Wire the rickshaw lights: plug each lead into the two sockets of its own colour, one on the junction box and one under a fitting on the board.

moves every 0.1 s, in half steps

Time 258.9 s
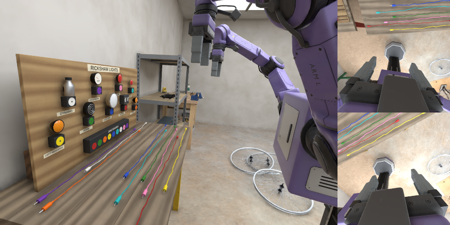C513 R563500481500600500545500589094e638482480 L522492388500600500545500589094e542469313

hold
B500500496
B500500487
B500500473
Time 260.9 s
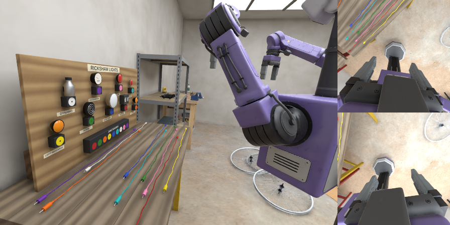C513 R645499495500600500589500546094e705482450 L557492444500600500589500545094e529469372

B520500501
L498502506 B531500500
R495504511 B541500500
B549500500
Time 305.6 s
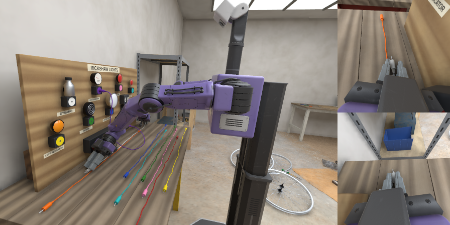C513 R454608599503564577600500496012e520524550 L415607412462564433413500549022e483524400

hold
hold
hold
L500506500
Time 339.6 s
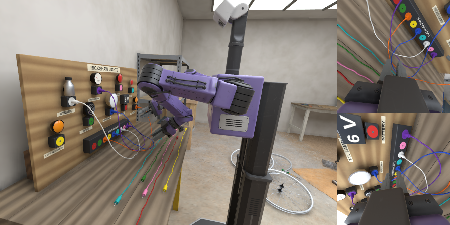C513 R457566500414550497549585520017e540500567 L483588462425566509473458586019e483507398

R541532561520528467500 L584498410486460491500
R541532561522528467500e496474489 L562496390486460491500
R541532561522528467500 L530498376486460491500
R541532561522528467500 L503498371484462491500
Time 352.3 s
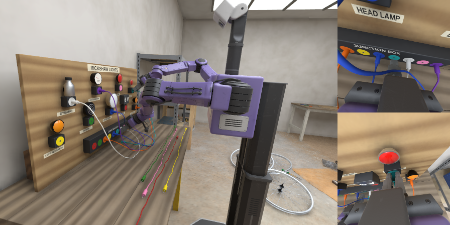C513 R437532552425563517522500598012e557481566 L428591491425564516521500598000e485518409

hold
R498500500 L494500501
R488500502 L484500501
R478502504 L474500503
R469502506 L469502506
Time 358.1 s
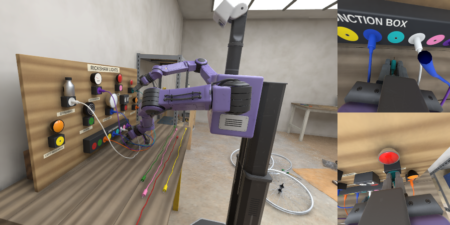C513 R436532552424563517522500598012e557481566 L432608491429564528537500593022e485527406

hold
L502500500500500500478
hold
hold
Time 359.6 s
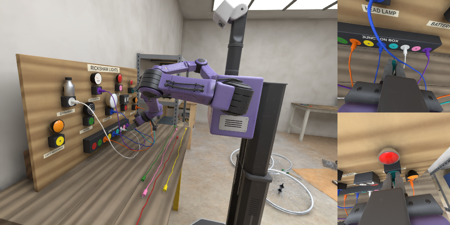C513 R436532552424563517522500598012e557481566 L442584488426564522528500596012e484510402

L471504506500486500500
L449540510500490500500
L449550510500494502500
L459540508
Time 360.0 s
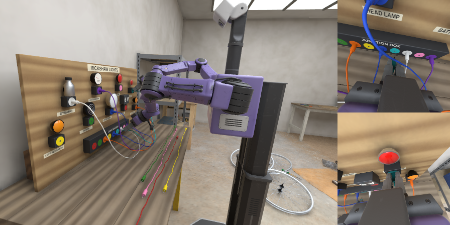C513 R436532552425563517522500598012e557480566 L435588490425564516521501598012e485514407

L478522504
hold
hold
hold
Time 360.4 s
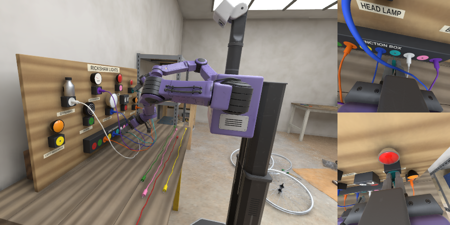C513 R436532552424563517522500598012e557480566 L432592490425564516521501598012e485517408

R504498499 L495498503
L485498505
L477498507
R502498500 L473498505
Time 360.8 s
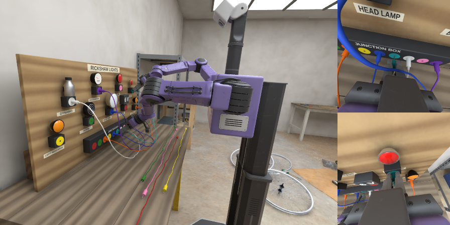C513 R436532552425564517522500598012e557480566 L429591491425564516521501598012e485518409

R494500501 L471500506
R486500503 L463502507
R478500504 L461504508
R471502506 L459504508
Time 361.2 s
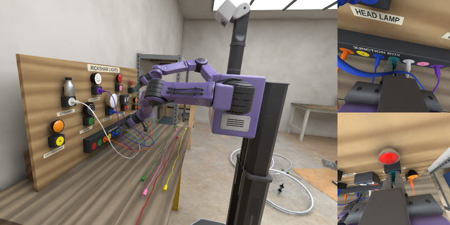C513 R436532552426565517522500598012e555480565 L427591492426565515521501598012e486519411

R471502508 L459506508
R475502507 L465506507
R490502502 L482504504
R506500499 L502498498e494492483
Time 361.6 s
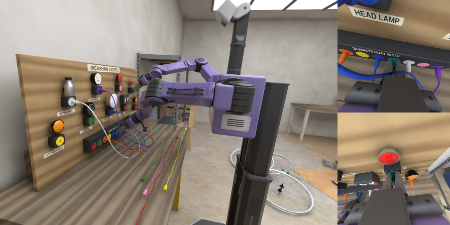C513 R436532552426565517522500598012e555480565 L426592492425565515521501598012e486520411

R509500496 L505498497
hold
R508500498 L504498499
hold
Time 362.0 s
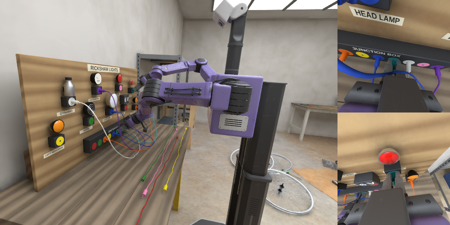C513 R436532552425563517522500598012e557480566 L426592492425564516522501598012e485519409

hold
hold
hold
L502498500
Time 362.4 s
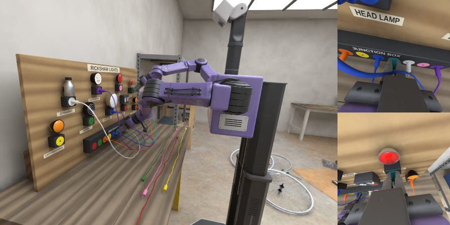C513 R436532552424563517522500598012e557480566 L426592492425564516521501598012e485519409

L502498500500500500510
L502498500500500500505
hold
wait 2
L506498499
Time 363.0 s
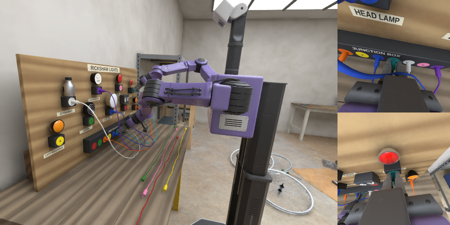C513 R436532552424563517522500598012e557480566 L426592492425564516521501598017e485519410

L509496496
L507496496500500498500
hold
hold
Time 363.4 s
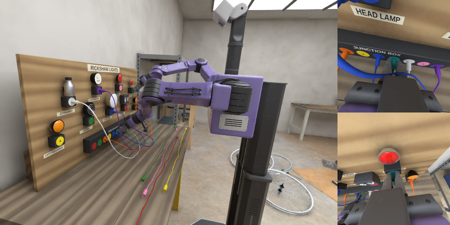C513 R436532552424563517522500598012e557480566 L427592491425565516521501598017e485519409

hold
L504498499500500502483
hold
hold
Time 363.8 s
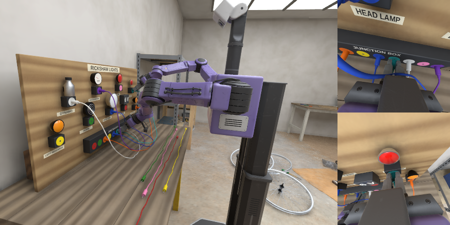C513 R436532552424563517522500598012e557480566 L427592491425564516521501598012e485519409

hold
R508498498 L502498502
R498500500 L496498503
R488500502 L487498505
R478502504 L477498507
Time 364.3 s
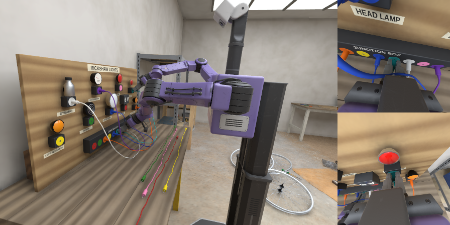C513 R436532552425564517522500598012e556480566 L427592492425564516521501598012e486519410

R469502506 L467500509
R469504508 L467502509
R469504506 L467504507
R469504506 L467506507
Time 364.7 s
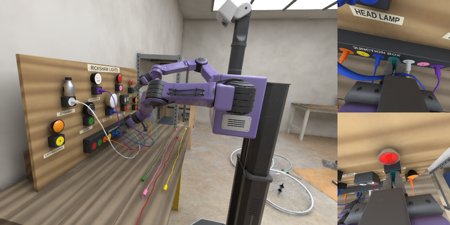C513 R436532552426565517522500598012e554480565 L427592492426566515521501598012e486521411

R471504506 L469508506
R482502504 L482504504
R494500501 L494500499
R496500501 L496500499
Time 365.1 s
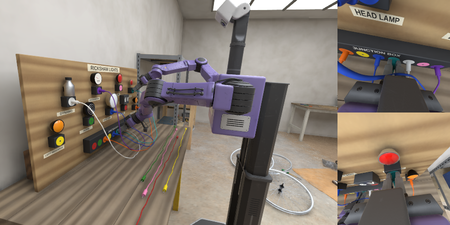C513 R436532552426565517522500598012e555480565 L426592492425565516521501598012e486520410

L496500499
R494500501 L496500501
R494500501
hold
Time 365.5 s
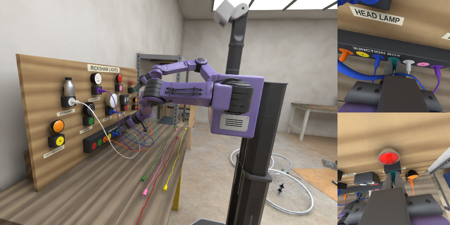C513 R436532552425564517522500598012e556480566 L426592492425564516521501598012e485519410

hold
R502500500 L500498498
R506500499 L504498499
R508500498 L505498497
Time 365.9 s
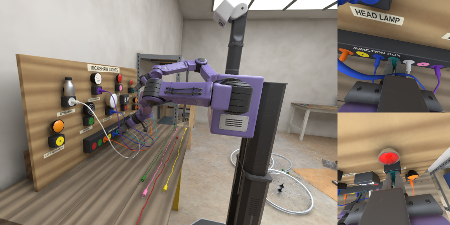C513 R436532552425564517522500598012e557480566 L426592492425564516521501598012e485519410

hold
hold
hold
R507498496500500498510 L506498499500500500510
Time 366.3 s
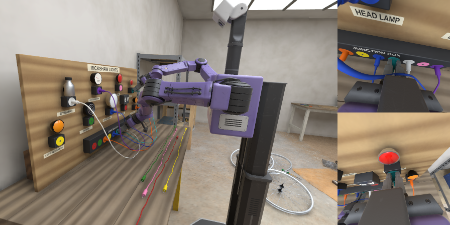C513 R436532552424563517522500598013e557480566 L426592492425564516522500598017e485519409

R508498498500500498507 L506498499500500500507
hold
hold
R510496498 L516494497
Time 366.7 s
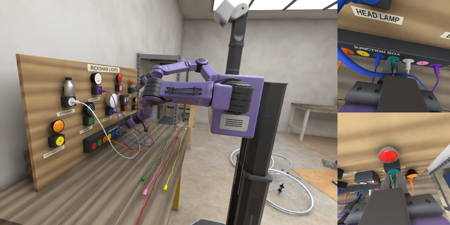C513 R438532552425564517522500598019e558480566 L427591492425564516522500598019e485519409

R533484491 L543480489
R564474485500502500500e555506520 L572460482500498500500e494454479
R592472480500506500500e573514526 L595442477500494500500e498440480
R598484480500516500500e567528529 L605432473500486500500e504432489
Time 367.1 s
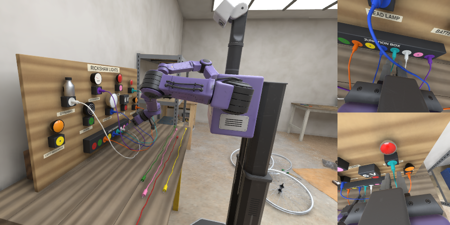C513 R449528549425564518524500597019e566481569 L440584489425564515520500598019e485511406

R590506482500526500500e546534525 L606428469500476498500e511428504
R576528483500534500500e520534518 L598436450500468498500e516430507
R566540483500538500500e500524510 L587450425498462498500e516434497
R560546482500540500500e485504499 L573468398498460500500e511444484
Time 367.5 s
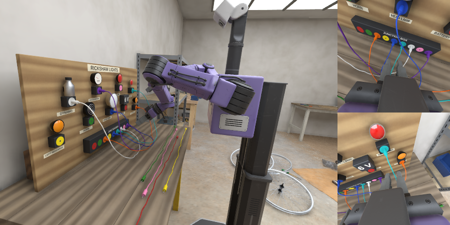C513 R463533546430564533543501590019e572487573 L457573479423564501501500600019e487499406

R559550480500540500500 L555482379498458500500e506454470
R557552480500540500500 L540498365500458500500e500470457
R555554481500540498500 L527510362500458500500e496482448
R552556484500540498500 L519520362500458498500
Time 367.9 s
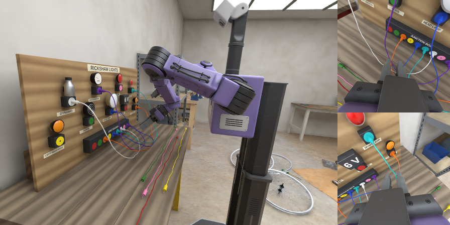C513 R473542543440564549564501577019e567483571 L465573456425564483477500597019e487493398

R551558482500540498500 L513522361498458498500
R553558481500540500500 L513524361498458498500
R553556481500538500500 L513522361498458500500
R555556481500538500500 L515524360500458500500
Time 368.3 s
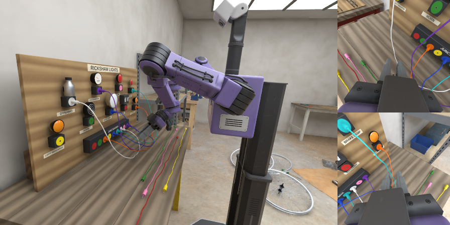C513 R483552540454564562580501559019e556478564 L467577431432564464454500589019e486491387

R553556481500538498500 L515522360500458500500e503508422
R555558479500540498500 L515524362500458500500e506510417
R553558479500540498500 L515524362498458500500e509512414
R555558479500538500500 L515524362498460500500
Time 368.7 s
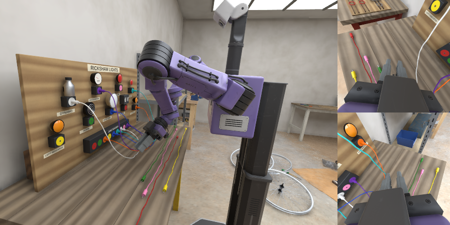C513 R493563536471564571593501538019e544478557 L469581407443564449433500574019e487493373

R555556479500538500500 L518522364498460498500
R555556479500538500503 L518522364500458498503
R555556479500540498500 L518522366500458500500
R555558477500540498500 L518524364500458500500
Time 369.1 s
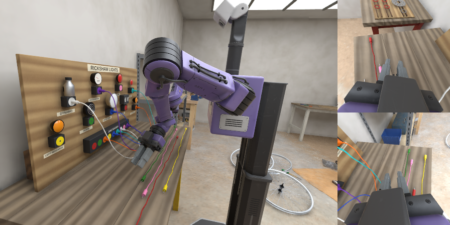C513 R503573533489564576599500514022e532483552 L472585383458564436417500556022e492494356

R555558477498538500500 L518524366498460500500e550516404
R555558477498538500500 L520522365498460500500
R556556476500538500500 L520522365498460500500
R556560476500536498500 L518524368500464500500
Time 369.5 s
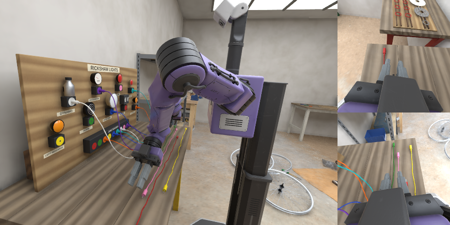C513 R512583528507564577600501490022e524493549 L476589359474564428406500534022e502497339

R554564475500532500500 L515526373500472500500
R547564478498524500500 L513530391500480498500
R536558485 L511534420e547526458
R521542492 L506530450
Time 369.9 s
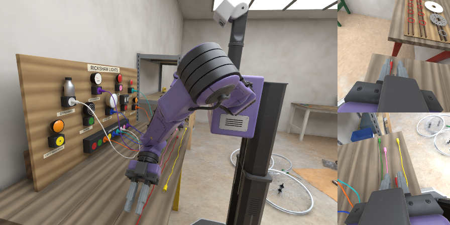C513 R520594525517564575597501477022e520505548 L478595341483565426403501523022e514501328

hold
L500506492
hold
hold
hold
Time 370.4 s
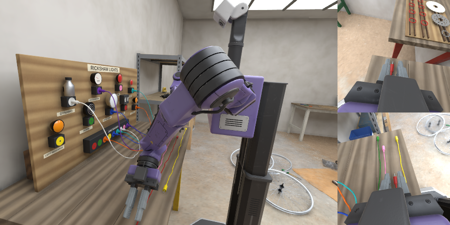C513 R521596524517564575597501477022e519507548 L478596339483564425403501523022e516503326

R500500500
hold
L498502500
hold
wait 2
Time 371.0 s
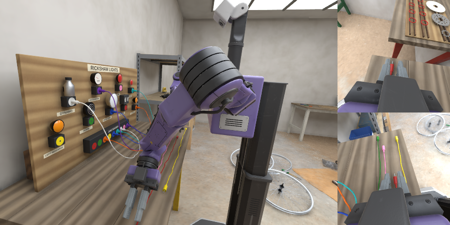C513 R521596524517564575597501477022e519507548 L478596339483564425403501523022e516503327

R500524500 L500524500
R500548500500502500500 L500548500500498500500
R498558500 L500558498
R496552501 L498550500
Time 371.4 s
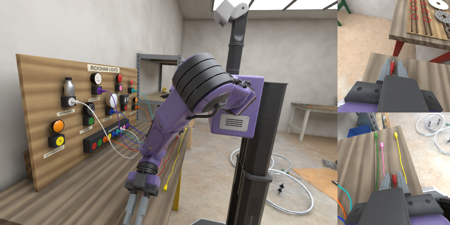C513 R521603524518564575597500477022e518512546 L478603339484564425402501522022e512506329

R500538500 L500536500
R502526500 L502526502
R502514500 L502514500
hold
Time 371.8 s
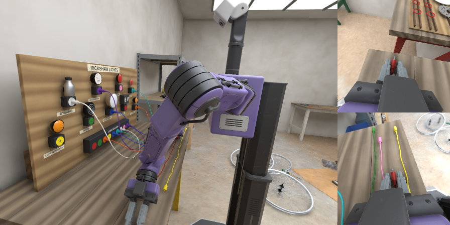C513 R521608524518564575597500477022e517516545 L478608339484564425402501522022e509509330

hold
R500502500500500500478 L500502500500500500478
hold
hold
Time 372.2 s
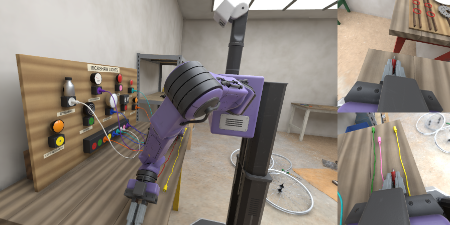C513 R521608524518564575597500477012e517517545 L478608339483564425402500522012e509509330

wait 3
R496478503500498500500 L500478502
R492454502500496500500 L499452506500504500500
R482430502500484500500 L493424528500512500500e529460484
R469422500500472500500 L492412553500522500500
